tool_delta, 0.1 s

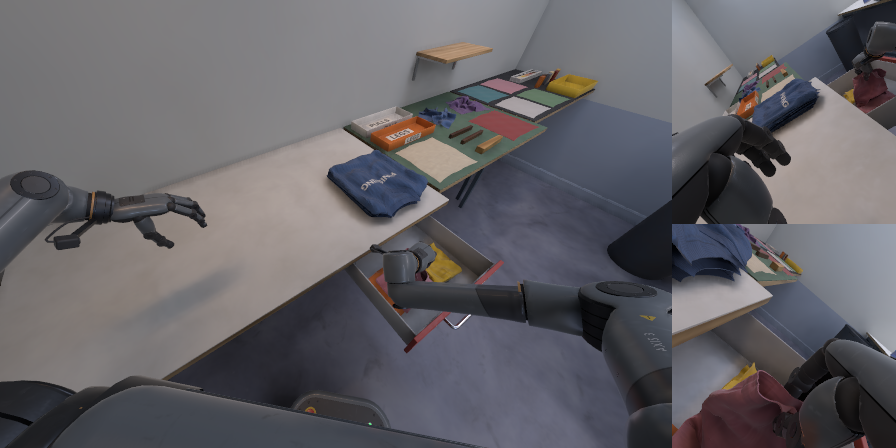R 259 643 400, 20 96 17, 75 -26 60, 0, tips 16 45 121, 24 55 125, 6 55 125, -13 49 121. L -366 427 351, 25 96 7, -75 24 -61, 70, tips 17 -4 124, 27 -90 125, 6 -90 125, -16 -90 121. Base. Head 9 49. Camera 1437, 0 75 66, 100 0 0

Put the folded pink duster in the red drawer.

R500477510494500500500t506528484i498478489m500489494r500500500 L500500500500500500499t500500500i500500500m500500500r500500500 B500500500
